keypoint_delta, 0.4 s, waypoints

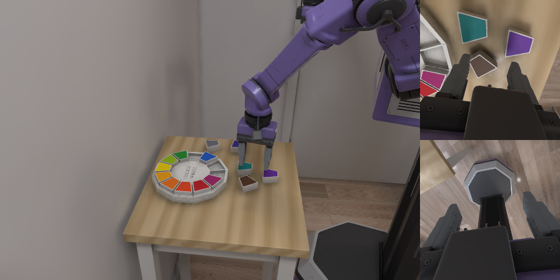R 316 312 1109, 0 100 0, 40 0 92, 94. L 116 536 762, -1 100 0, 95 1 -32, 58. Camera 606, -1 52 85, 100 1 0

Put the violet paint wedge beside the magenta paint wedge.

R500500500499500500499500500 L549517513505498509499500488
